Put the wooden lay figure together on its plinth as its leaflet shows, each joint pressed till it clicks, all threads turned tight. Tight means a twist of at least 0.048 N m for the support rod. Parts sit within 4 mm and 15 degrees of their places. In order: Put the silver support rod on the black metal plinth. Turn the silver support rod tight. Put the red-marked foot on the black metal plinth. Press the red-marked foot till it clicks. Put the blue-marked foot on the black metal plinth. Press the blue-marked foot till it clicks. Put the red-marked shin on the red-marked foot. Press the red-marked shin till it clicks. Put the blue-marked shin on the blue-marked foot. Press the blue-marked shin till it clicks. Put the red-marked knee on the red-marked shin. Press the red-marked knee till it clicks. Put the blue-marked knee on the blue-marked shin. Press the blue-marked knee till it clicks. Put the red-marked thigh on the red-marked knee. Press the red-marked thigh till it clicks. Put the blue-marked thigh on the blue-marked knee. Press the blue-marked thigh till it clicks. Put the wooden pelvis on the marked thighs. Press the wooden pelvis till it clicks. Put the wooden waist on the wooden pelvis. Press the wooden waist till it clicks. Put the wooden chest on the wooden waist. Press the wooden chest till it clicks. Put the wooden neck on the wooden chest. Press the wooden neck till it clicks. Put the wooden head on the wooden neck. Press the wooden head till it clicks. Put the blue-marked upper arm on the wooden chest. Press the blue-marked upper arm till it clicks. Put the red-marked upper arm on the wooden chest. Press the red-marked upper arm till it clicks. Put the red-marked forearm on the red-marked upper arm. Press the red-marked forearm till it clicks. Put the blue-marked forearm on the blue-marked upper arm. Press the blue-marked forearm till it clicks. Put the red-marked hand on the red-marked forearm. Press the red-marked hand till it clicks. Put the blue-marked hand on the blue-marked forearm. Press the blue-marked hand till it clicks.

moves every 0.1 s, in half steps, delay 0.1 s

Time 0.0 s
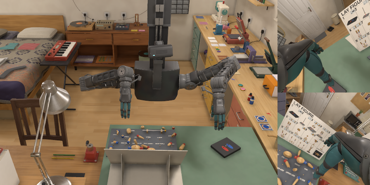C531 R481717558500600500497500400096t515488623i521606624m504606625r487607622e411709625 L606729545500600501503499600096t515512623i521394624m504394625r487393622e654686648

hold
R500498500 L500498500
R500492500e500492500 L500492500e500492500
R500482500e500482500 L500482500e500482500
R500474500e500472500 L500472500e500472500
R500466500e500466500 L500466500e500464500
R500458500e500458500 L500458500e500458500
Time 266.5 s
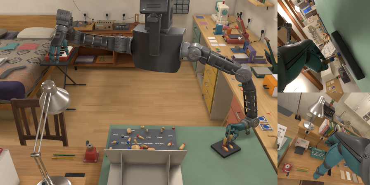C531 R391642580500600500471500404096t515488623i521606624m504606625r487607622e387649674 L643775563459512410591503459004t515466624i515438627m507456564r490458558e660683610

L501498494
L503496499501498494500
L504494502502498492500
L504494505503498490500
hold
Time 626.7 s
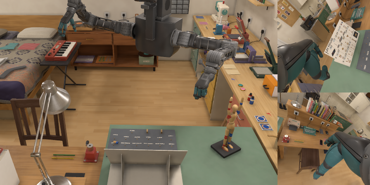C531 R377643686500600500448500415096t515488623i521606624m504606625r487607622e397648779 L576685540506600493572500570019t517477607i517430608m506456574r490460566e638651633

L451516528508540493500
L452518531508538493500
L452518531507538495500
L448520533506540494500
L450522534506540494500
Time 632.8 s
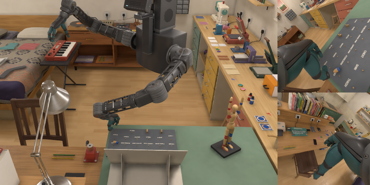C531 R369643659500600500428500431096t515488623i521606624m504606625r487607622e412648743 L458761573502600500451501413019t517477607i517430608m506456574r490460566e521676545

L498516504
L499536506
L501570507
L500594504e482550533
L501606503e477556542
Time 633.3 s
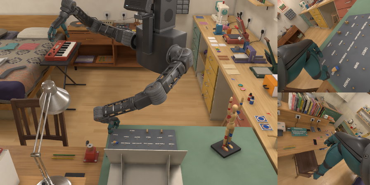C531 R369643658500600500428500431096t515488623i521606624m504606625r487607622e412648743 L458773574502600500451501413019t517477607i517430608m506456574r490460566e519684549

L499596502e478554545
L500572500e484542537
L500546500
L498520499
hold
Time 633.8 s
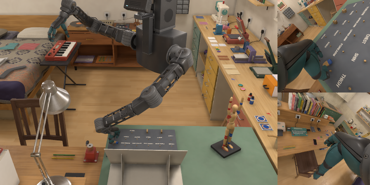C531 R369643658500600500428500431096t515488623i521606624m504606625r487607622e412648743 L458790574502600500451501413019t517477607i517430608m506456574r490460566e515693557

L498500499
hold
hold
L503502499
L504504497
L507508495
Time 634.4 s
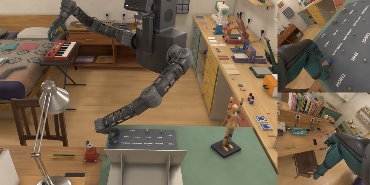C531 R369643658500600500428500431096t515488623i521606624m504606625r487607622e412648743 L458790574502600499451501413019t517477607i517430608m506456574r490460566e515693557

L507510495
L507510495501500498500
L506508494
L506508497
L507510495
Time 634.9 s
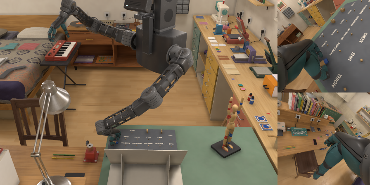C531 R369643658500600500428500431096t515488623i521606624m504606625r487607622e412648743 L460792573503600500451501413019t517477607i517430608m506456574r490460566e516695558

L506510497501498498500
L504510497
L500510500500500500500
hold
L500500500500500500500
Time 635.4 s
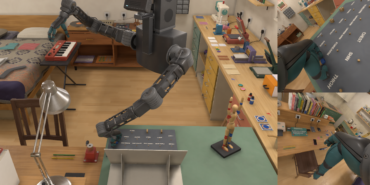C531 R369643658500600500428500431096t515488623i521606624m504606625r487607622e412648743 L461794572503600500451502413018t517476606i517430608m506456574r490460566e516696559

hold
Lt500501500
hold
Li499499500
hold
L499500502t500498500i500502500
Lt500495500i500505500
hold
L500502500t500496500i500505500
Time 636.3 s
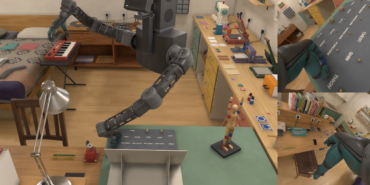C531 R369643658500600500428500431096t515488623i521606624m504606625r487607622e412648743 L461794572503600500451502413014t517474606i517433608m506456574r490460566e516696559

Li501505500
Li501505500
Lt500503500i501505500
Li500505500
Li500505500
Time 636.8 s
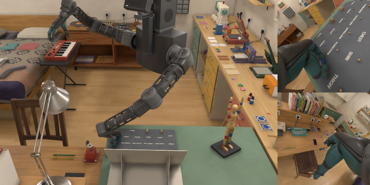C531 R369643658500600500428500431096t515488623i521606624m504606625r487607622e412648743 L461794572503600500451502413010t518473606i518440608m506456574r490460566e516696559

Li500505500
Li500505500
Lt499501500i500505500
Li500505500
L500500500t499499500i500501500
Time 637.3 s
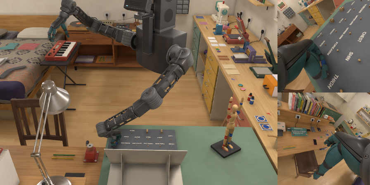C531 R369643658500600500428500431096t515488623i521606624m504606625r487607622e412648743 L461794572503600500451502413009t517475606i519446608m506456574r490460566e516696559

Lt500497499i500500499m500500498r500500498
Li500500499m500500497r500500497
Li500501499
Lt500499500i500502499m500500498r500499498
hold
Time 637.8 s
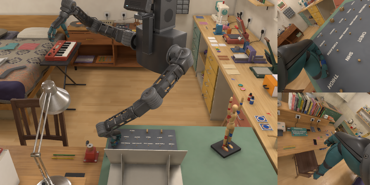C531 R369643658500600500428500431096t515488623i521606624m504606625r487607622e412648743 L461794572503600500451502413007t518473606i519445608m506456571r490460563e516696559

hold
L500494500
L500486500
L499474497
L499464497
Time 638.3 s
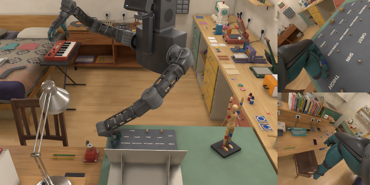C531 R369643658500600500428500431096t515488623i521606624m504606625r487607622e412648743 L461792572503600500451502413007t518473606i519445608m506456571r490459563e517695557

L501462498
L502468501
L500482500
L499492502
hold
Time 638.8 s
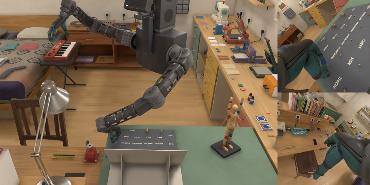C531 R369643658500600500428500431096t515488623i521606624m504606625r487607622e412648743 L461785572503600500451502413007t518473606i519445608m506456571r490459563e519691553

L500500500
hold
L500492500
L500476500
L498450499e509466475
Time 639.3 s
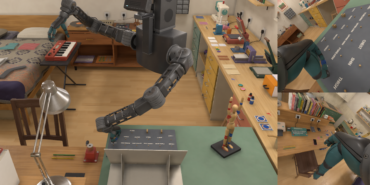C531 R369643658500600500428500431096t515488623i521606624m504606625r487607622e412648743 L461783572504600500451502413007t518473606i519445608m506456571r490459563e519690552

L498424499e514450466
L498418499
L500434500
L500460500
L500482500
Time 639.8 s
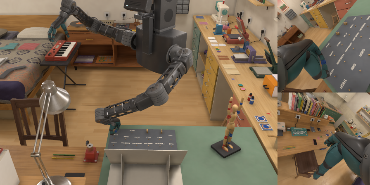C531 R369643658500600500428500431096t515488623i521606624m504606625r487607622e412648743 L461767572503600500451502413007t518473606i519445608m506456571r490459563e522680545

hold
hold
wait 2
B499498503
B495494512
B488488526
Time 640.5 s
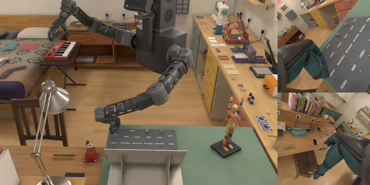C531 R368643658500600500428500431096t515488623i521606624m504606625r487607622e410648743 L461766572503600500452502412007t518473606i519445608m506456571r490459563e524680546

B480482541
B474476554
B468472564
B462470572
B458470578
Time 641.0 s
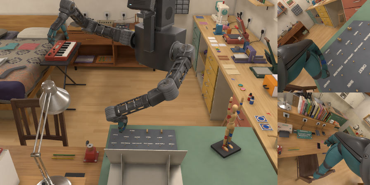C531 R372643647500600500441500419096t515488623i521606624m504606625r487607622e398648737 L478766578503600501467502405007t518473606i519445608m506456571r490459563e547680565

B455471581
B453474580
B453477577
B456481571
B461486564
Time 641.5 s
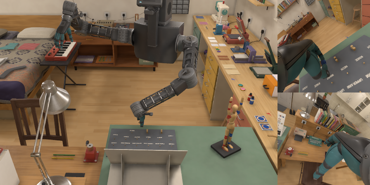C531 R388643631500600501465501406096t515488623i521606624m504606625r487607622e389648725 L509767594503600502495502400007t518473606i519445608m506456571r490459563e579680600

B468490553
B475493541
B483496527
hold
hold
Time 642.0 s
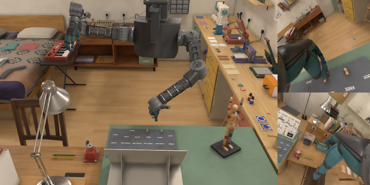C531 R402643625500600501480501402096t515488623i521606624m504606625r487607622e388648718 L527767606503600502510502401007t518473606i519445608m506456571r490459563e593680619

hold
hold
hold
L497492494500494500500
L493482487499486497500
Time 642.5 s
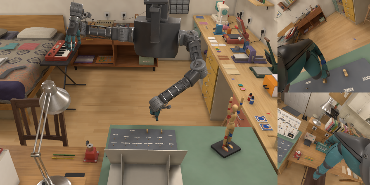C531 R401643624500600500480500402096t515488623i521606624m504606625r487607622e388648718 L526767606503600502510502401007t518473606i519445608m506456571r490459563e592680619

L494466478499474497500
L495456475500466496500
L503448470500460496500
L510446469500458496500
L517444468502458496500e544468499
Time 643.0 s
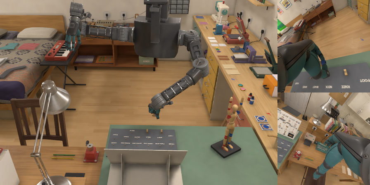C531 R401643624500600500480500402096t515488623i521606624m504606625r487607622e388648719 L525757600506600503536501407007t518473606i519445608m506456571r490459563e599676618

L521444470501458498500e550466500
L525444470500458500500e555466503
L531446471500458500500
L532444470501458503500
L535446469500458504500
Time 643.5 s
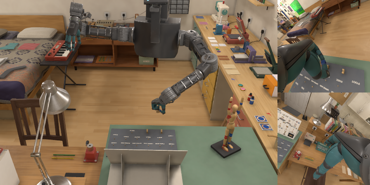C531 R401643624500600500480500402096t515488623i521606624m504606625r487607622e388648718 L532742592505600505567500426007t518473606i519445608m506456571r490459563e613668619

L539446471497458505500
L540444472495458504500e567468523
L543444471494458506500e567466527
L545446472492460507500
L547446473489460508500
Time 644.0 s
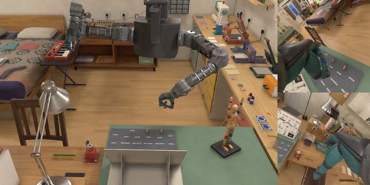C531 R401643624500600500480500402096t515488623i521606624m504606625r487607622e388648718 L541728585499600503590502456007t518473606i519445608m506456571r490459563e630660626

L548448474489460508500
L551446473487462507500
L551448473485462506500
L553448474484462505500
L554448475481462506500
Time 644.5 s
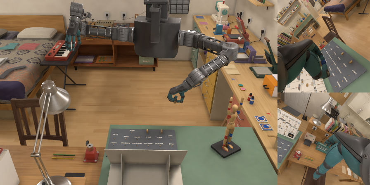C531 R401643624500600500480500402096t515488623i521606624m504606625r487607622e388648718 L554715577495599490599504488007t518473606i519445608m506456571r490459563e646656637

L556450476478464504500e552480555
L558450477476466503500e547482555
L558452477477466501500
L560454478476466498500
L559456480474466497500
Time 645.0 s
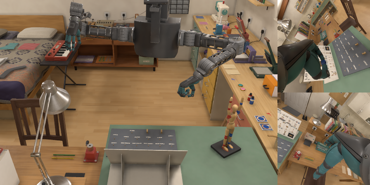C531 R401643624500600500480500402096t515488623i521606624m504606625r487607622e388648719 L568702570498595470598508518007t518473606i519445608m506456571r490459563e657652651

L562456479472468496500
L562456479471470495500
L563458480472470494500
L565460481471470491500
L567462482470472488500
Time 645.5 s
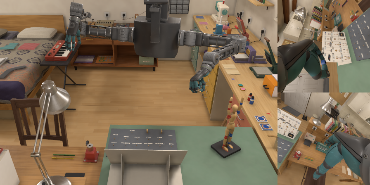C531 R401643624500600500480500402096t515488623i521606624m504606625r487607622e388648719 L584691564513585449590511542007t518473606i519445608m506456571r490459563e664654662

L569466483470472488500
L570468483470474488500
L572472484469474486500
L576474486468476483500
L577480487469476481500
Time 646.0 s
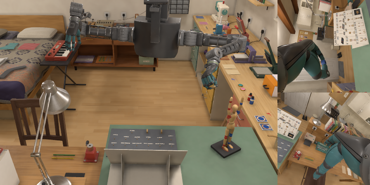C531 R401643624500600500480500402096t515488623i521606624m504606625r487607622e388648719 L603682559535567434580516558007t518473606i519445608m506456571r490459563e668657671

L581486489470478479500
L582492492468478478500
L586500496469480477500
L588510502469480477500
L587520506470482475500e506518540
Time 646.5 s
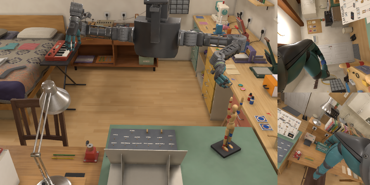C531 R401643624500600500480500402096t515488623i521606624m504606625r487607622e388648719 L625679557557540429571519568007t518473606i519445608m506456571r490459563e670659680

Re498504495 L582534512469484474500e507520538
L576542519470486472500e503518531
L565548524472488476500
L555554525476490478500
L537540520482494483500
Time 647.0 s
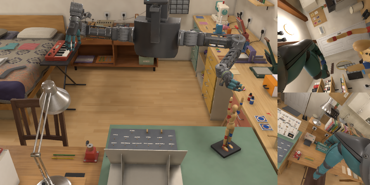C531 R401643624500600500480500402096t515488623i521606624m504606625r487607622e388649718 L644688561571509431567522571007t518473606i519445608m506456571r490459563e671663687

L523526512489496487500
L511512506
hold
hold
hold
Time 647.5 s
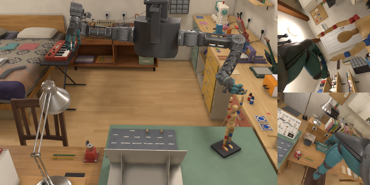C531 R401643624500600500480500402096t515488623i521606624m504606625r487607622e388649718 L649692563573499432566522571007t518473606i519445608m506456571r490459563e671663687

hold
L498498499
hold
L498500499
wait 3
L500502500
L500506500500498500500
L500510500
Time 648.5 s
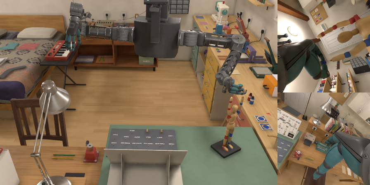C531 R401643624500600500480500402096t515488623i521606624m504606625r487607622e388649718 L648693563574499432566522572007t518473606i519445608m506456571r490459563e671663687

L499512502501496503500
L501512503
L499512502
L500512500500498500500
L500510500
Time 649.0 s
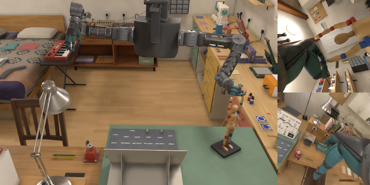C531 R401643624500600500480500402096t515488623i521606624m504606625r487607622e388649718 L648696564575500434564523573007t518473606i519445608m506456571r490459563e671663685

L500510500
L500510500
L500510500
L500510500
hold
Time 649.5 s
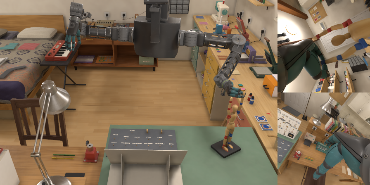C531 R401643624500600500480500402096t515488623i521606624m504606625r487607622e388649718 L648698564575500434564523573007t518473606i519445608m506456571r490459563e671662683

hold
hold
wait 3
L502502501
hold
hold
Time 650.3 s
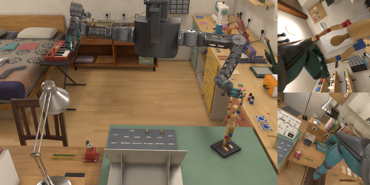C531 R401643624500600500480500402096t515488623i521606624m504606625r487607622e388649718 L649699564575500434564523573007t517473606i519446607m506456571r490459563e671662683

hold
Lt500499499i500501500m500500499r500500499
Lt500499500i500501500m500500499r500500499
Lt500502500i500499500m500500501r500500501
Lt500504501i500496500m500500501r500500501
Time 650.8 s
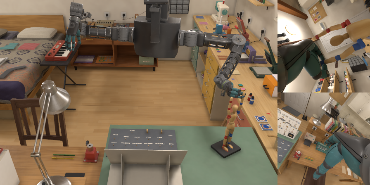C531 R401643624500600500480500402096t515488623i521606624m504606625r487607622e388649718 L649699564575500434564523573007t517473606i519445608m506456570r490459562e671662683

Lt499506500i499493499
Lt498513504i497479500m500500502r500501501
Lt499508500i498482500r500501502
Lt500502499m500500502r500501502
Lm500500502r500500502
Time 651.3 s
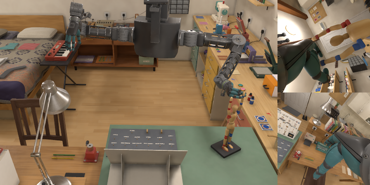C531 R401643624500600500480500402096t515488623i521606624m504606625r487607622e388649718 L649699564575500434564523573028t516484607i517425607m506456573r490460565e671662683

Lt500498499
L499498502
L493494510
L486488522
L478478540
L473472549
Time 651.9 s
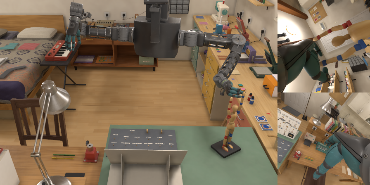C531 R401643624500600500480500402096t515488623i521606624m504606625r487607622e388649718 L647697567575500434564523573027t516482607i517424607m506456574r490460566e671663687

L476474544
L483482532
L491490516
hold
hold
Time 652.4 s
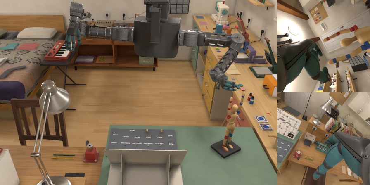C531 R401643624500600500480500402096t515488623i521606624m504606625r487607622e388649718 L642692575575500434564523573027t516482607i517424607m506456574r490460566e672663693

hold
Li499499501
Lt516491504i499489505m500500508r500501502
Lt540473501i501465507m498487535r499500519
Lt550452489i504450500m497441551r496471550
Lt537439473i507450489m498398524r493418545
